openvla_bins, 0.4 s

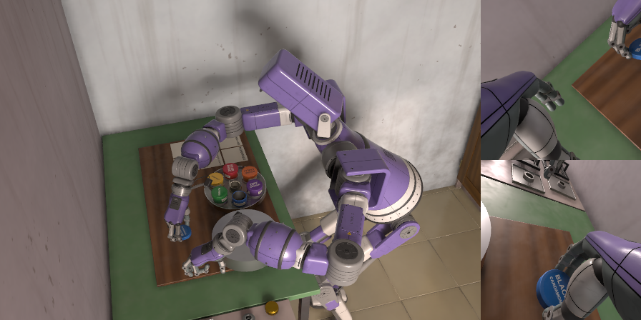R -195 239 1758, 5 73 68, -38 64 -66, 52, tips 15 11 125, 24 78 125, 6 78 125, -10 41 57. L -101 328 1563, 5 74 67, 100 -4 -3, 79, tips 15 1 125, 24 -93 126, 6 -94 126, -10 -40 66. Base. Camera 1396, -5 -75 -67

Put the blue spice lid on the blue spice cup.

179 79 144 142 113 108 99 128 128 128 128 128 128 128 128 128 128 129 127 128 128 128 128 128 128 210 128 128 128 128 128 128 128 128 128 128 128 128 128 128 128
